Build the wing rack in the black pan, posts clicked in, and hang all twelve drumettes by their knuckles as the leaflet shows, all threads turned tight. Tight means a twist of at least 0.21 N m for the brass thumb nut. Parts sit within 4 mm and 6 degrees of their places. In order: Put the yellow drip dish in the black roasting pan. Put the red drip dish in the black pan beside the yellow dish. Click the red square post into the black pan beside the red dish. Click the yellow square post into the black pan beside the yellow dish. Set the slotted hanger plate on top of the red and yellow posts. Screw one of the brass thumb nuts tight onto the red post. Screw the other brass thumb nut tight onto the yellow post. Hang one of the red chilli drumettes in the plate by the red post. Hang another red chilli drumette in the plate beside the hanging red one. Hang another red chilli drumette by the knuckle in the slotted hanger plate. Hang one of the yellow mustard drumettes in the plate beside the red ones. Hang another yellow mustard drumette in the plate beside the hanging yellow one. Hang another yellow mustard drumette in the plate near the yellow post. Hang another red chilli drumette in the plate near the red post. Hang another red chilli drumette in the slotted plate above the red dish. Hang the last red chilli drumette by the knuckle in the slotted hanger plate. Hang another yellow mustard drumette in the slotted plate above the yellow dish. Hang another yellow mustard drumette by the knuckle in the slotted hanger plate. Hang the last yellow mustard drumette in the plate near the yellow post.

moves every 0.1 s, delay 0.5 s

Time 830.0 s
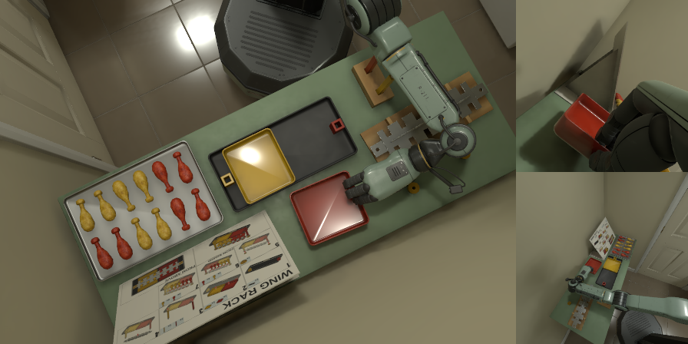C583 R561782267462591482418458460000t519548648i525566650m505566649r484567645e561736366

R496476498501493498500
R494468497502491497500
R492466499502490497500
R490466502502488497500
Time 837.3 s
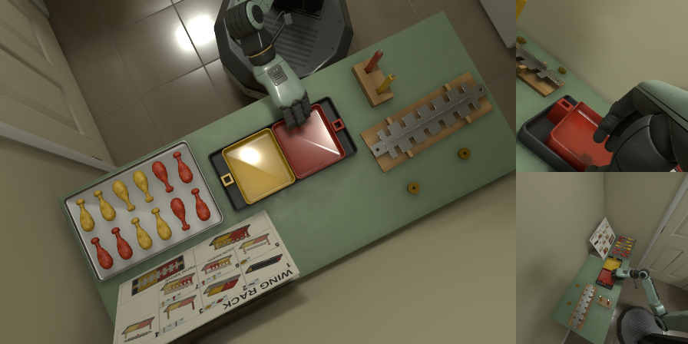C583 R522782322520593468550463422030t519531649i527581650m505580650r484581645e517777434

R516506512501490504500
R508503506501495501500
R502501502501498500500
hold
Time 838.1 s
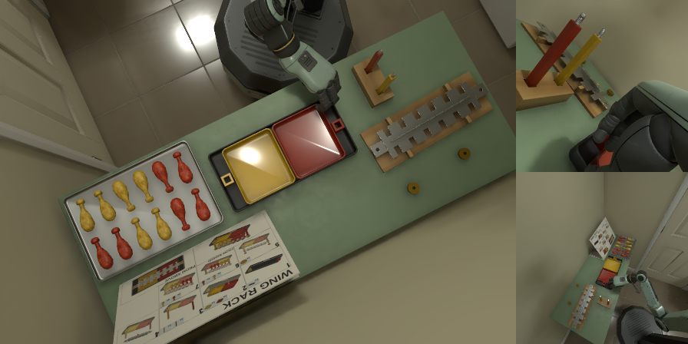C583 R538784333515596476577473442030t519531648i527581650m505581650r484581645e517777435

Rt500490502i499513503m501490493r500494497
Rt500474502i496526502m501478474r501476482
Rt501465499i494537498m502476456r502469461
Rt501469497i494528496m503486455r503476444
Rt500479497i496517496m501494469r502490460
Rm500499487r501499480
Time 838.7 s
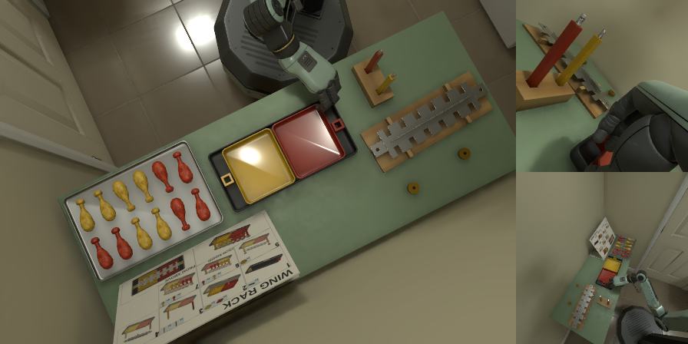C583 R537784333515596476577474442031t519531649i527582650m505581650r484581645e517777435

Rm500499494r500500494
Rr500501495
R500499500
R500495500r500501498e500496500
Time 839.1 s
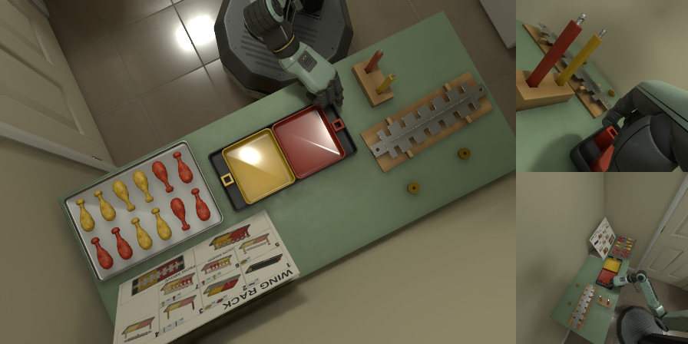C583 R537784333515596476577474442070t520497649i521619650m508554605r486548603e517777435

R500490500e500490500
R500485500e500485501
R500481500e500481500
R500477500e500479499
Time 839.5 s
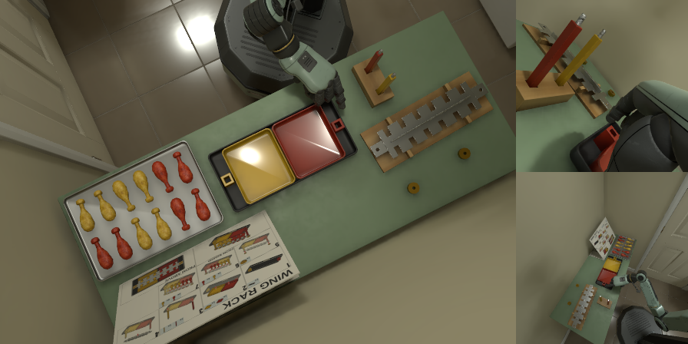C583 R537784333515596476577474442083t519487647i520625648m508553590r487547582e517777435

R500474500e500479498
R500476500e500479498
R500479500e500479500
R500480500e500479501
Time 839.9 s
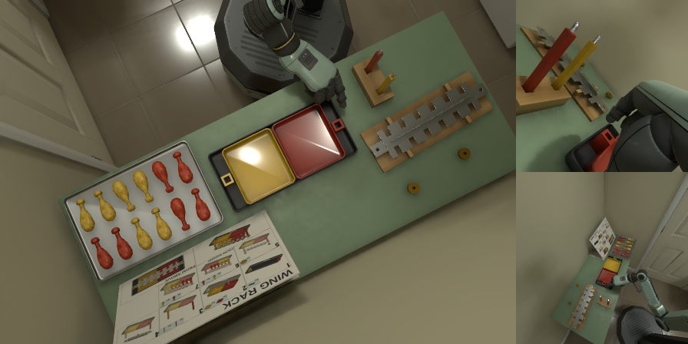C583 R537780333515596476577474442083t519487647i520625648m508553590r487548580e517774435

R500479500e500479501
R500479500e500479501
R500479500e500479500
R500479500e500479500
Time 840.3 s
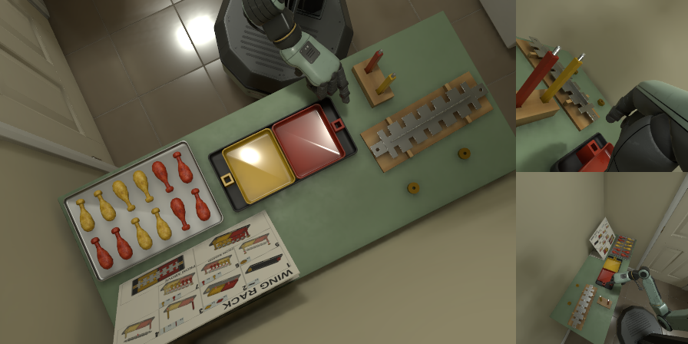C583 R537769333515596476577474442083t519487647i520625648m508553590r487548580e517764434

R500479500e500479500
R500479500e500479501
R500479500e500479501
R500479500e500479500
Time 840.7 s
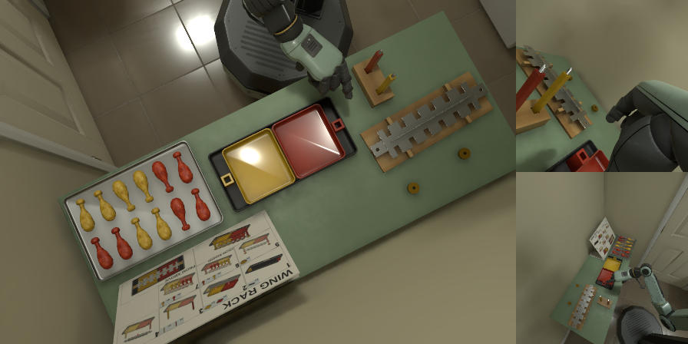C583 R537760333515596476577474442083t519487647i520625648m508553590r487548580e517755434

R500480500e500479501
R500479500e500479501
R500479500e500479501
R500479500e500479500
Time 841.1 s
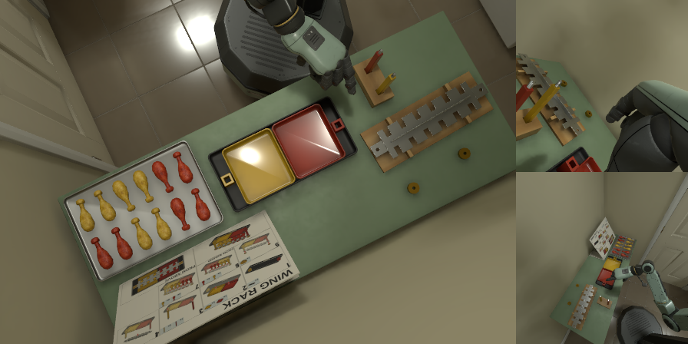C583 R537750333515596476577474442083t519487647i520625648m508553590r487548580e517745434

R500481500e500479501
R500485500e501479504
R500490500e501485504
R500495500
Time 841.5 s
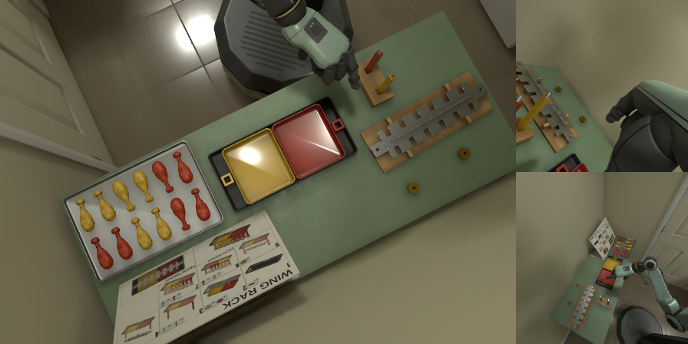C583 R537741333515596476577474442083t519487647i520625648m508553590r487548580e517736434

hold
hold
R500499500
hold
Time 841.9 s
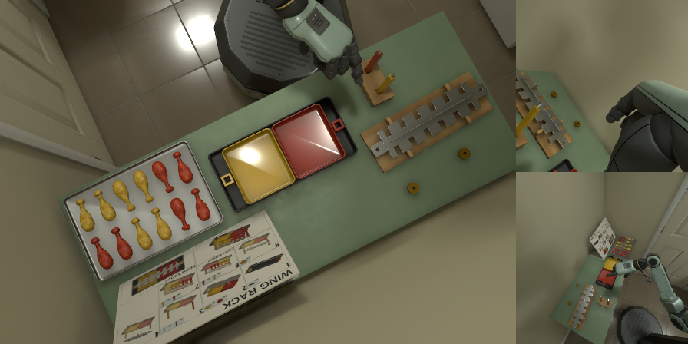C583 R537733333515596476577474442083t519487647i520625648m508553590r487548580e517727434

hold
B500500495
B500500484
B500500469
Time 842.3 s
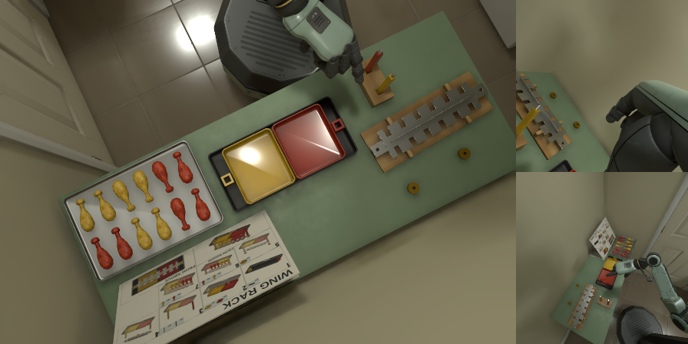C583 R537732333515596476577474442083t519487647i520625648m508553590r487548580e517725435

B500500456
R498499500 B500500449
B500500447
B500500449
B500500456
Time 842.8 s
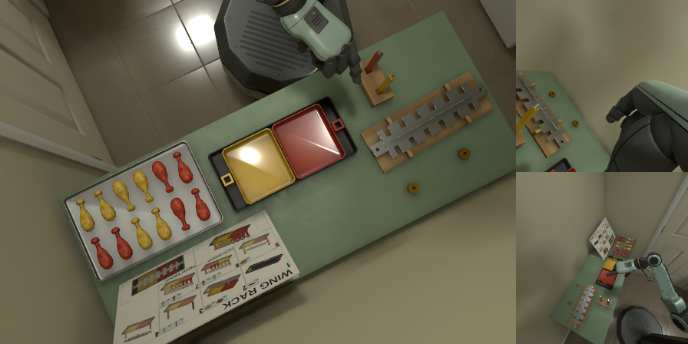C583 R535732333514596476576474441083t519487647i520625648m508553590r487548580e517725435

B500500467
R501500500 B500500482
B503500494
B513500500
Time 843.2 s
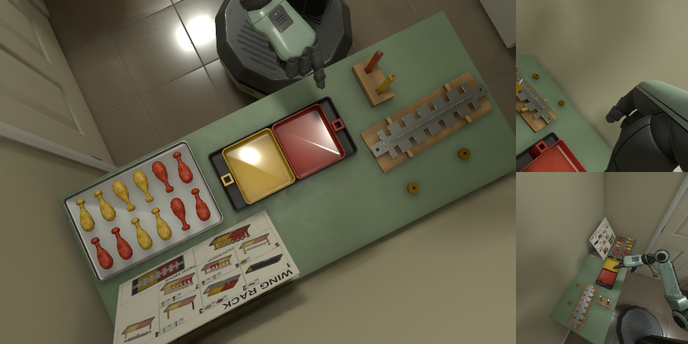C583 R517731333511596474566474430083t519487647i520625648m508553590r487548580e514725436

B527500501
B539500501
B543500500
B540500500
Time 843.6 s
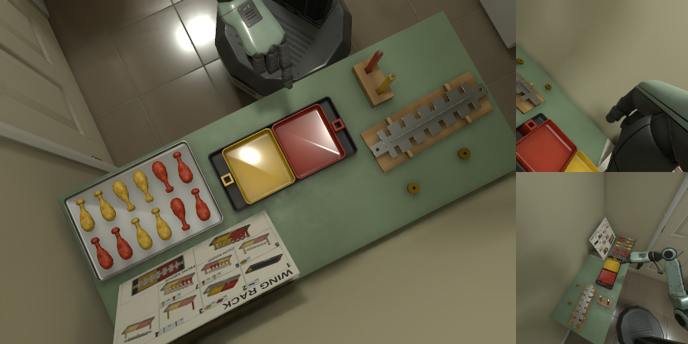C583 R504731334508596473559473424083t519487647i520625648m508553590r487548580e512725437

B529500500
B515500500
B503500505
R503498504 B499500517
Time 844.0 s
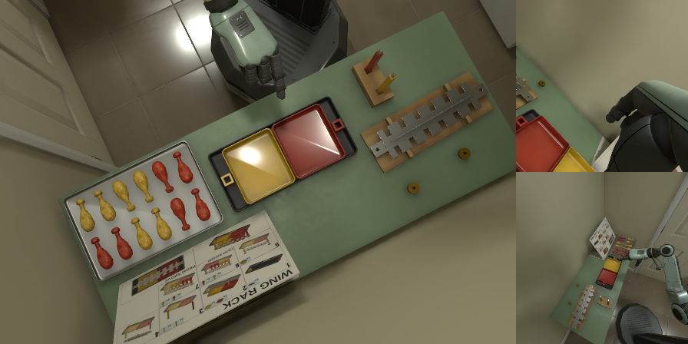C583 R499731326508596473559473424083t519487647i520625648m508553590r487548580e506725429

B499500532
R500501498 B500500544
R500501497 B500500551
R501500499 B500500553
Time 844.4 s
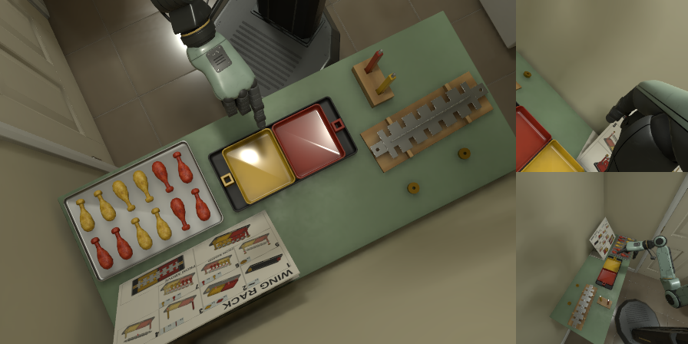C583 R491732313508596473559474423083t519487647i520625648m508553590r487548580e499725417

B500500551
B500500544
B500500533
B500500518
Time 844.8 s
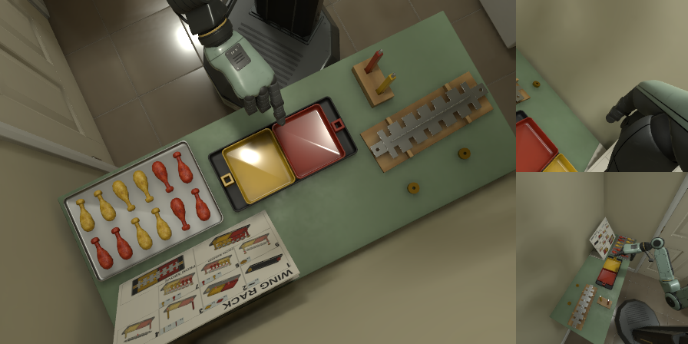C583 R502731314510596474565473429083t519487647i520625648m508553590r487548580e501725417

hold
R499500500
hold
hold
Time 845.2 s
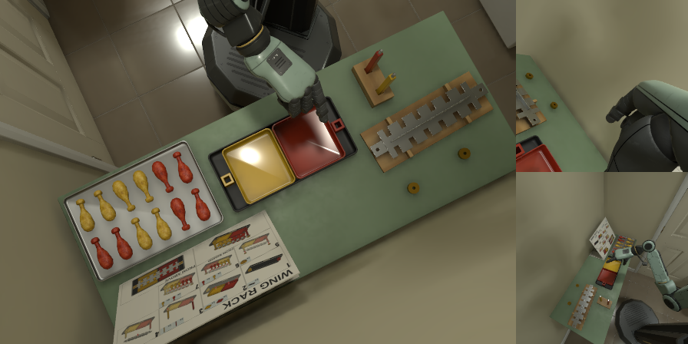C583 R521731314514596476575474440083t519487647i520625648m508553590r487548580e503725415

hold
hold
hold
hold
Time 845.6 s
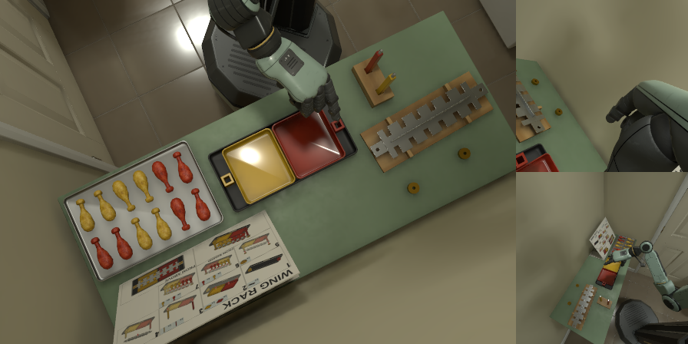C583 R525732314515596476577474442083t519487647i520625648m508553590r487548580e504725415

hold
hold
hold
hold
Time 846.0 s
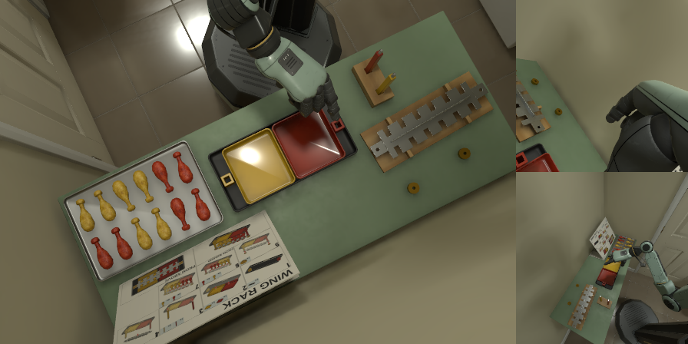C583 R525732314515596476577474442083t519487647i520625648m508553590r487548580e504725415

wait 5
R508502506500495501500t500508502i500491502
R519505513500488503500t500512502i500487502
R532508521500481505500t500514501i500486501
R541510528501475506500t500511500i500489500
R547511532502472507500t500509500i500490500
R550512533502471507500t500509500i500490500
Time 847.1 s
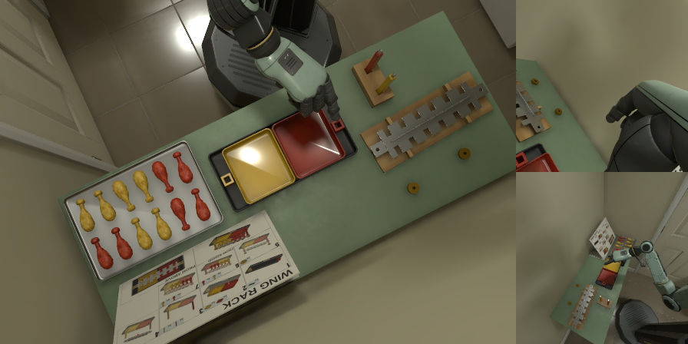C583 R525732314515596476578474443083t519487647i520625648m508553590r487548580e504725415

R550515534504470508500t500510500i500489500
R548518534506471508500t500509500i500489500
R543521533507472507500t500509500i500489500
R537523531507474507500t500509500i500495500
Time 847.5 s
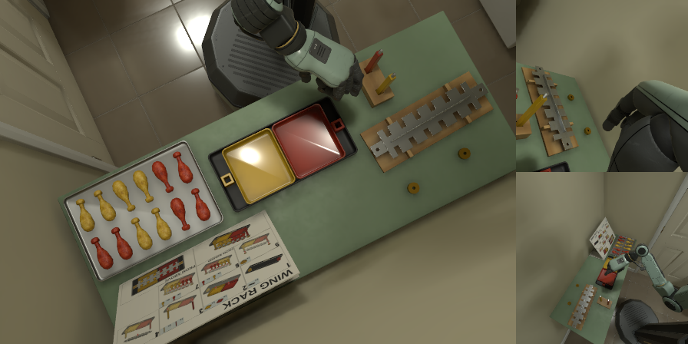C583 R540736325513597481593481470058t519503649i520607650m508553590r487548580e504725416

R527519523506481505500t500509500i500495500
R517513515504487503500t500500499i500496499
R507507508t501509498i501486498m500500498r500500498
R502502503t500502500i499498500m500500499r499500500
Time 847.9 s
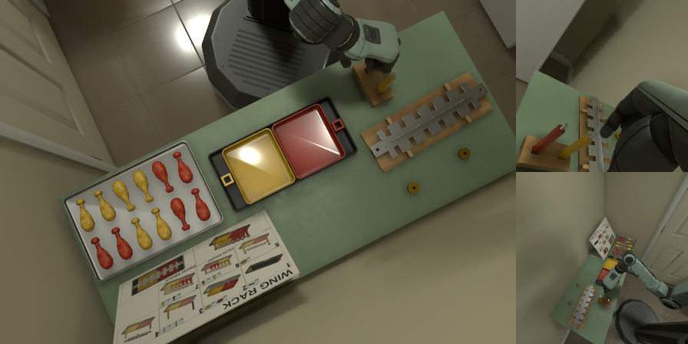C583 R561743340506599491599495512039t519514649i520593650m508553590r487548580e506725411

R500500500501500499500t500503501i499501501m500500501r500500501
Rt500506499i500497499m500500501r500501500
Rt500501500i500502500m500500501r500500501
R500500500
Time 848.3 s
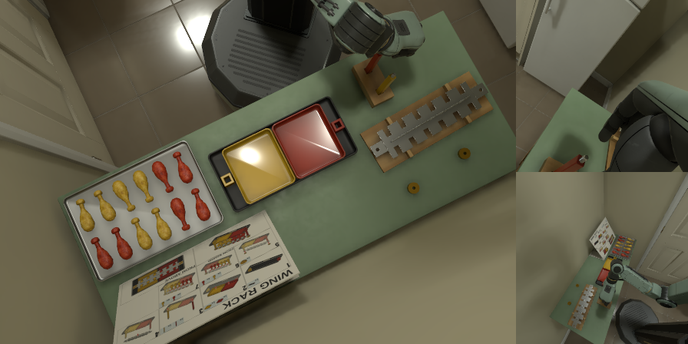C583 R571750349500600499593501537029t519522649i520587650m508552590r487548580e510724405

hold
R499504501t500503500i500497500
R499512500t500505500
R500520500i500496500
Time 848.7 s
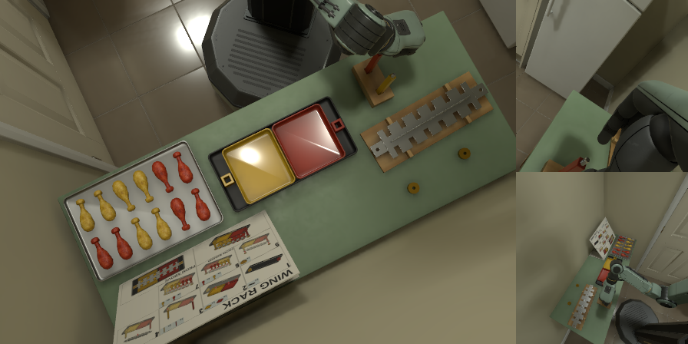C583 R571750350500600500593500538019t520529648i520582649m508552589r487549579e510724405

R500526501t500504500i500496500
R500526501t500504500i500496500
R500521500t500504500i501496500
R500513500t500504500i501496500
